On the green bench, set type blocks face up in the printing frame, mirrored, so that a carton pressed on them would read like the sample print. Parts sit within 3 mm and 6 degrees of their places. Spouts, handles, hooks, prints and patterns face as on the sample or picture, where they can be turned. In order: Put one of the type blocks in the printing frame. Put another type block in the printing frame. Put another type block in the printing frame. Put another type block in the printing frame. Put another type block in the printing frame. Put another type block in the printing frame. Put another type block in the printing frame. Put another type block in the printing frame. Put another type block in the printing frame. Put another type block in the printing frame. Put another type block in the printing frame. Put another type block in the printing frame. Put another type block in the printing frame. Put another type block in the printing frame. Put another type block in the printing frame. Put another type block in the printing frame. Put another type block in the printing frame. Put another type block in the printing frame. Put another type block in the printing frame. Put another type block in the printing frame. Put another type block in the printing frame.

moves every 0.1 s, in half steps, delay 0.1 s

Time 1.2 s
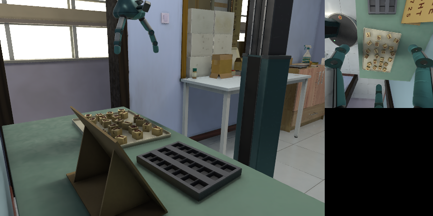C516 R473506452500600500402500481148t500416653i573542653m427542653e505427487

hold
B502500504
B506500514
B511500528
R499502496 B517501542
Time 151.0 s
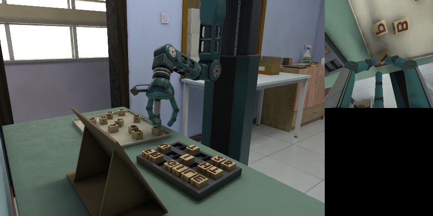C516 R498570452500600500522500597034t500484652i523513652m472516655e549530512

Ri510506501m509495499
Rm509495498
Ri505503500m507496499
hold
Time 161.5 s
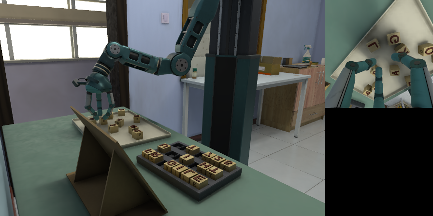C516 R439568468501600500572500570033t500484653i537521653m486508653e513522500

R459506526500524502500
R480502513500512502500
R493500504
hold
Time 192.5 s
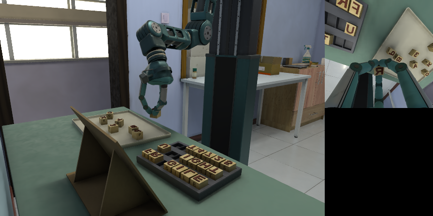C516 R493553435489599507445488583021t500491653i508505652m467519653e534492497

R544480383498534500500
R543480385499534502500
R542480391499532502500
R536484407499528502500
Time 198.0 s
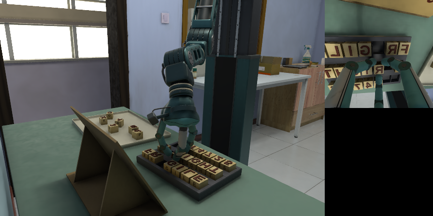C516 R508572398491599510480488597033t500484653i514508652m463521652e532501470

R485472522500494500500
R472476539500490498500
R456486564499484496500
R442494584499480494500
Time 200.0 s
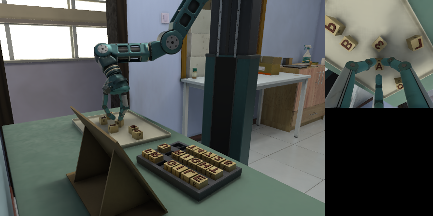C516 R456570473500600500424500565033t500484653i514508652m463521652e506501500

hold
R500500500
hold
hold
R500504500
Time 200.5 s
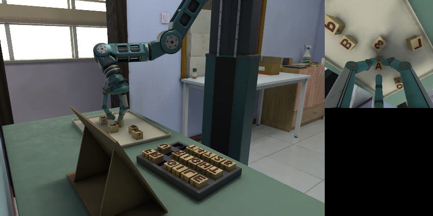C516 R456570473500600500424500565033t500484653i514508652m463521652e506501500

R500512500500502500500
R500518498
R500522500
R500518500
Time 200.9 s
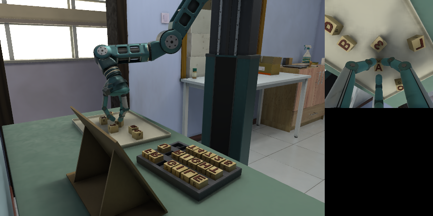C516 R456572473500600500424500565033t500484653i514508652m463521652e505501500

R500512500
R500506500
hold
hold
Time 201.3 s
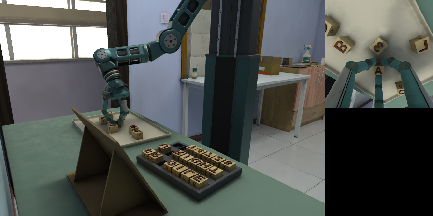C516 R456575473500600500424500565033t500484653i514508652m463521652e504500500

hold
Rt500506500i495497500m506496500
hold
hold
Ri497498500m505497500
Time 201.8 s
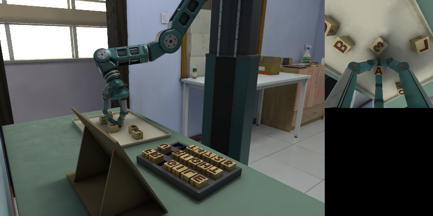C516 R456575473500600500424500565025t500488653i511506653m467519653e504500500

Rt500503499i496498499m507496499
Rt500504499i495497499m510494499
Rt500505498i495497498m512493498
Rt500505497i494497497m513493497
Rt500505497m514492496
Rt500505497i495497496
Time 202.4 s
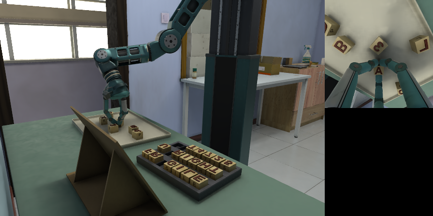C516 R456574473500600500424500565022t500490652i509505653m468519654e504500500

hold
hold
R500496500
R500490500
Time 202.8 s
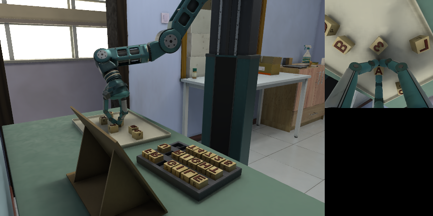C516 R456574473500600500424500565021t500491652i508505652m468519654e504500500

R500476500
R501464498
R504454493500502500500
R510454481500504500500
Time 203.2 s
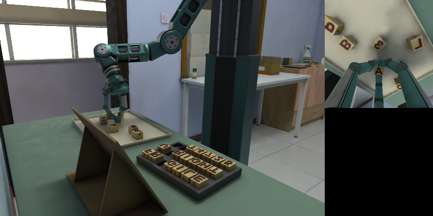C516 R456569473500600500424500565021t500491652i508505652m468519654e506501500

R519462459500508500500
R530476437500514500500
R541488414500520500500
R550496400500524500500
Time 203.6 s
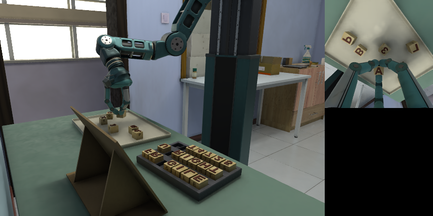C516 R461562463500600500429500571021t500491652i508505652m468519654e510503498

R554500391500524498500
R554500391500526498500
R552500391498526500500
R552500391498526500500
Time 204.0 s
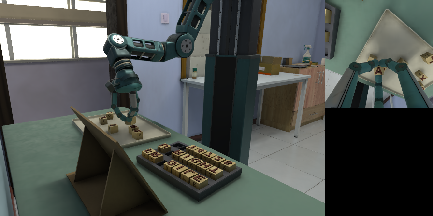C516 R471562441500600501443500582021t500491652i508505652m468519654e516504492

R554500391498524500500
R554500391498526500500
R553502393498526500500
R552504391498526499500
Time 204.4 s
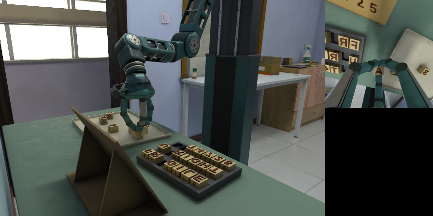C516 R483562419500600501459500591021t500491652i508505652m468519654e520503484

R551510393500524498500
R550514398500524500500
R543512414498520500500
R533510432498516500500
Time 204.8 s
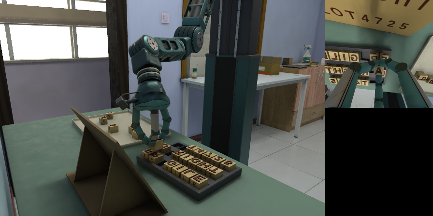C516 R493564397501600501475499597021t500491652i508505652m468519654e522498471

R519504459498510500500
R508500480
R501500494
hold
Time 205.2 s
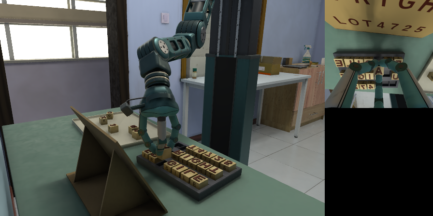C516 R497565390501600500481500598021t500491652i508505652m468519654e523495464

hold
R500506500498500499500
R500512502
R499518502498498499500
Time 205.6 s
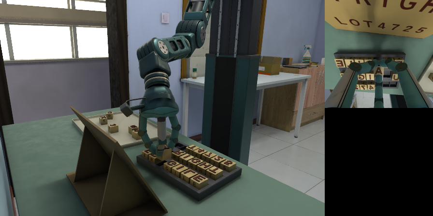C516 R497566389502600499481501598021t500491652i508505652m468519654e523494464

R499520502
R498522500
R500520500
R500516500
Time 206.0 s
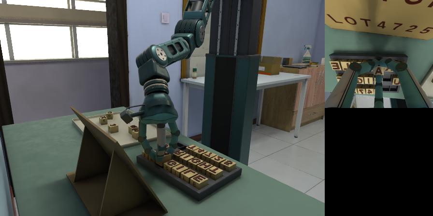C516 R497570390502600498480502598021t500491652i508505652m468519654e522494464

R500512500
R500510500
hold
R500502500
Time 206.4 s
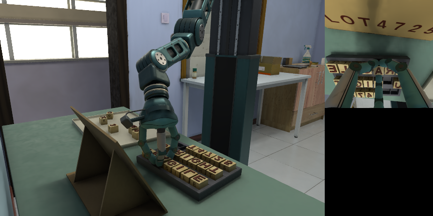C516 R497573390502600498480502598021t500491652i508505652m468519654e521493463

hold
hold
Rt500493500i506503500m496502500
R500500500t500492499m493504500
Rt500492498i506504499m490506499
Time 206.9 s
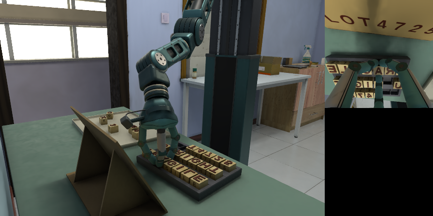C516 R497573390502600498480502598025t500488651i510506651m466520654e521492462

Rt500494499i506503500m493504500
Rt500499501i502501501m500500499
Rt500501502i500500501m504498500
Rt500503502i498499501m507496500
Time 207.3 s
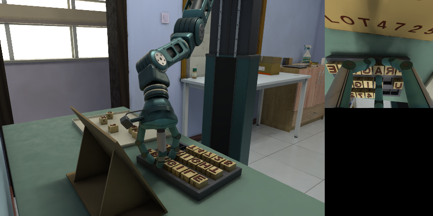C516 R497573389502600498480502598038t500482651i516509652m461523653e521492462

Rm504498500
Rm501500499
hold
Rm498501500
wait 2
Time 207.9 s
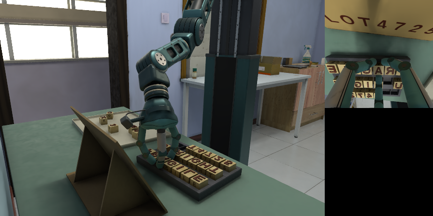C516 R497573390502600498480502598032t500484652i514508652m464521653e521492462

R500496500
R500492500
R499482502
R496472507500502500500
R482470519500508500500
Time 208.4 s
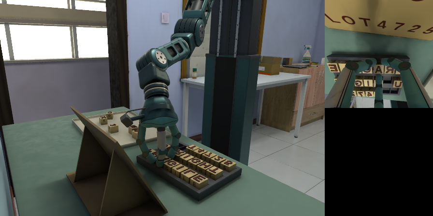C516 R497571390502600498480502598033t500484652i514508652m463521653e522493463

R468476536502516500500
R444486560502524500500
R427494581502530500500
R415500594502534500500
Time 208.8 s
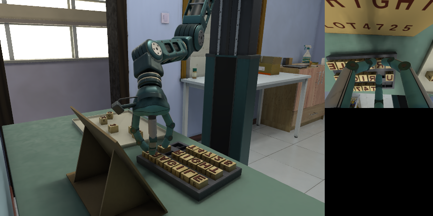C516 R490566396502600499490502599033t500484652i514508652m463521653e522498470

R412500599502538500500
R411500599502538501500
R411500599502538501500
R411500599502538501500
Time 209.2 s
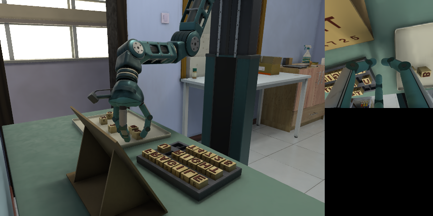C516 R473566416502600499516501599033t500484652i514508652m463521653e520503482

R411502599502538501500
R410502597500538502500
R411506599502538501500
R412512599502538501500
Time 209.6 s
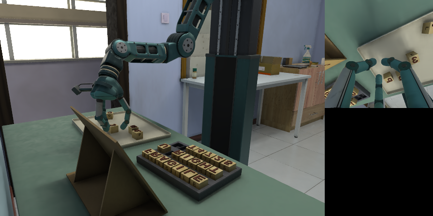C516 R454566437501600499542500591033t500484652i514508652m463521653e516503490

R415516592502536501500
R428516579502530501500
R443510563500524502500
R466506539500514502500
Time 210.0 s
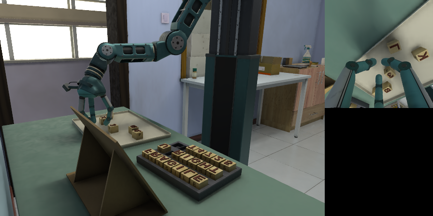C516 R437569456501600500563500578033t500484652i514508652m463521653e508501494

R482502519500508502500
R495500505
hold
hold
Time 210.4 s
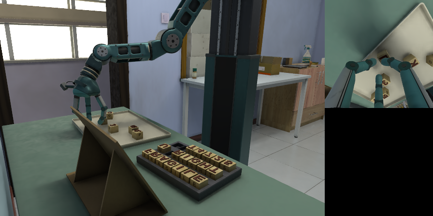C516 R432570461500600500569500573033t500484652i514508652m463521653e505500496

R500500500
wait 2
Ri507504500m508495500
Ri506504499m506497502
Ri506504499m506497502
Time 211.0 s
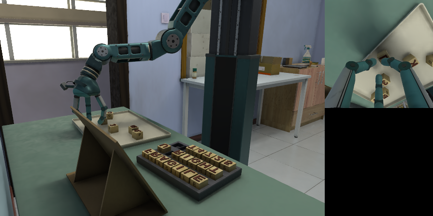C516 R432570461500600500569500573032t500484652i514508652m464521653e505500496

Ri508504500m507496502
Ri509505501m509495500
Ri510506501m510494499
Ri510506500m510494498
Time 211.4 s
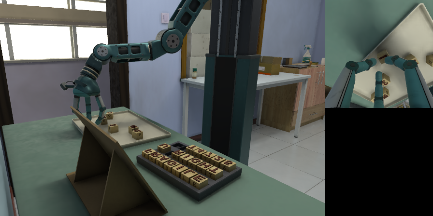C516 R432570461500600500569500573033t500484652i523513652m473516655e505500496

Ri510506500m510494498
hold
Ri505503500
hold
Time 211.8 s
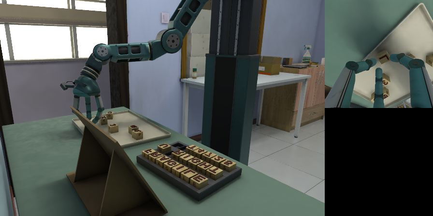C516 R432570461500600500569500573033t500484652i534520652m484509653e505500496

hold
R500506500
R500512500
R500518500
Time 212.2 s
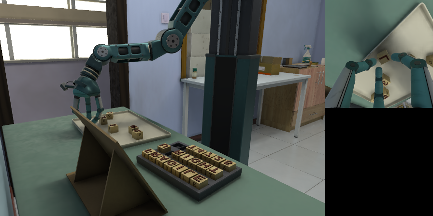C516 R432571461500600500569500573033t500484652i537521652m486508653e505500496

R500520500
R500518500
R500512500
hold
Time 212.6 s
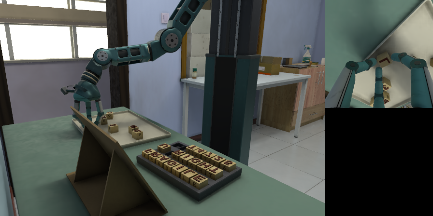C516 R432574461500600500569500573033t500484653i537521652m486508653e504499496

hold
hold
Rt500505500i494496500m505497500
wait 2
Rt500503500i495497500
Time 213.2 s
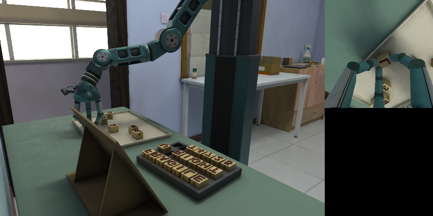C516 R432575461500600500569500573026t500488653i534519652m488507653e504499495

Rt500504499i493496500m504498499
Rt500505499i490494499m505497498
Rt500505498i489494498m507496497
Rt500505498i487493497
Rt500505497i486492496m506496497
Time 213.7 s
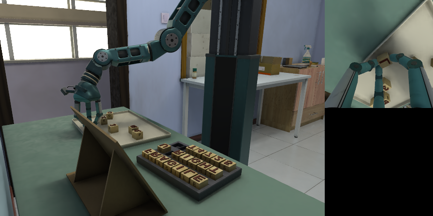C516 R432574461500600500569500573022t500490653i533519654m491505653e504499495

Rt500504497
hold
hold
R500498498
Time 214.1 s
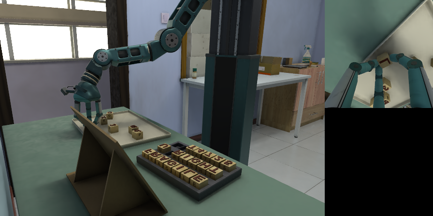C516 R432574461500600500569500573021t500491652i532519653m492505653e504499495

R500490498
R500476500
R500462500
R502454500500494500500
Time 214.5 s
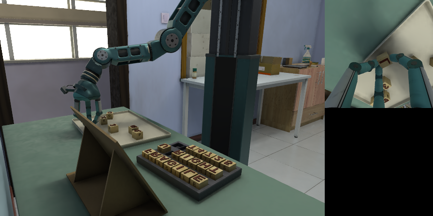C516 R432572461500600500569500573021t500491652i533519653m492505653e505500496

R505454495500486500500
R511464487500468500500
R516476480502450500500
R521488475500432500500
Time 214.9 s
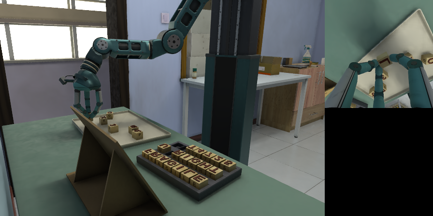C516 R433564460500600500560500580021t500491652i533519653m492505653e506500496

R526496469500420502500
R527498467499414502500
R529498464499410504500
R529498466499412504500
